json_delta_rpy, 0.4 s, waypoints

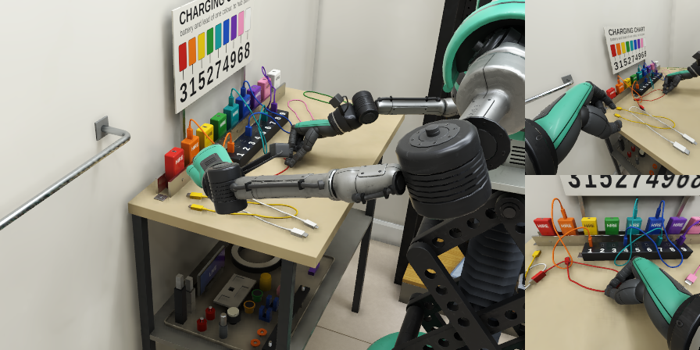R 473 -82 14, 23 55 -80, 94 -33 5, 0, tips 17 42 125, 17 52 126, 6 44 67, -10 41 59, -21 40 53. L 454 297 163, 6 -62 -78, -78 45 -42, 14, tips 15 -26 124, 15 -67 126, 6 -44 74, -10 -40 66, -21 -39 60. Base. Camera 17 1188 744, 33 -80 -50, -91 -40 4

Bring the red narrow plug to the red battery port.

{"right": {"position": {"x": -34.0, "y": -16.5, "z": -1.4}, "rotation": {"roll": 0.0, "pitch": 0.0, "yaw": -2.5}, "thumb": {"thumb_x": -1.6, "thumb_y": 7.8, "thumb_z": -2.0}, "index": {"index_x": 1.1, "index_y": -7.4, "index_z": -2.2}, "middle": {"middle_x": 0.0, "middle_y": 0.1, "middle_z": 0.0}, "ring": {"ring_x": -0.1, "ring_y": 0.1, "ring_z": 0.0}, "little": {"little_x": 0.3, "little_y": 0.0, "little_z": -0.2}}, "left": {"position": {"x": 0.0, "y": -0.1, "z": -0.3}, "thumb": {"thumb_x": 0.1, "thumb_y": 0.0, "thumb_z": 0.0}, "index": {"index_x": -0.1, "index_y": -0.3, "index_z": 0.0}, "middle": {"middle_x": 0.4, "middle_y": 0.8, "middle_z": -0.2}, "ring": {"ring_x": 0.0, "ring_y": 0.0, "ring_z": 0.1}, "little": {"little_x": 0.0, "little_y": 0.2, "little_z": 0.5}}, "base": {"forward": 0.0, "left": 0.1, "turn_left": 0.0}}
